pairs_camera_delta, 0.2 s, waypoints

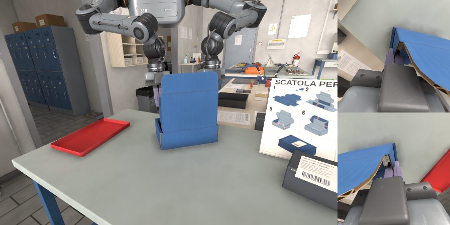R -38 -37 650, 7 98 20, -98 11 -18, 6. L 185 -63 694, 6 96 26, -98 11 -19, 6. Base. Camera 377, -4 -94 -35

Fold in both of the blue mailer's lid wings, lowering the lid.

R: position x=+5 y=+0 z=+7 rotation rx=-1.5 ry=+5.9 rz=+1.7 grip=-6 | L: position x=-6 y=+2 z=+4 rotation rx=-2.5 ry=-5.7 rz=-2.4 grip=-6 | base forward=+0 left=+0 turn_left=+0.0
